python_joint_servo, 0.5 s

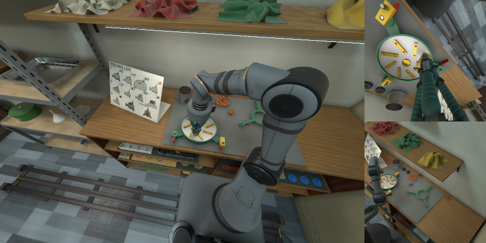R joints 31 -88 11 109 -19 71 126, 362 172 121, -1 -1 -100, -100 0 1, 9. Torso joints 691. Base. Camera 12 182 676, 58 11 -81, 18 -98 0
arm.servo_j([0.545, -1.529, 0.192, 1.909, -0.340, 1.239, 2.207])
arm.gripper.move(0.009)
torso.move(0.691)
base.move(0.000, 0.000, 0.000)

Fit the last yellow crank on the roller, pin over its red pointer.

arm.servo_j([0.307, -1.489, 0.337, 1.684, -0.370, 1.326, 2.657])
arm.gripper.move(0.000)
